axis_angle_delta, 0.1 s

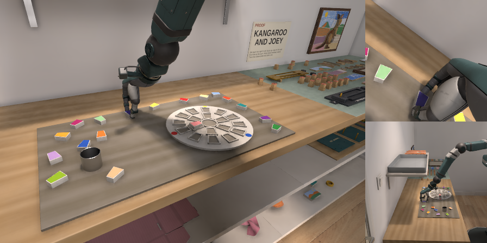R 719 174 24, 3 16 -99, 100 2 3, 15, tips 15 24 124, 16 65 125, 6 44 72. Base. Camera 134 352 318, 74 -46 -48, -51 -86 4

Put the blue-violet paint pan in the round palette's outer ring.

position: -0.1 0.0 -0.2; rotation: 0.68 -0.10 -0.73 22.1; gripper: 0.1; thumb: 0.0 0.5 -0.1; index: 0.0 -0.4 -0.1; middle: 0.0 0.0 -0.3
base: 0.0 0.0 0.0
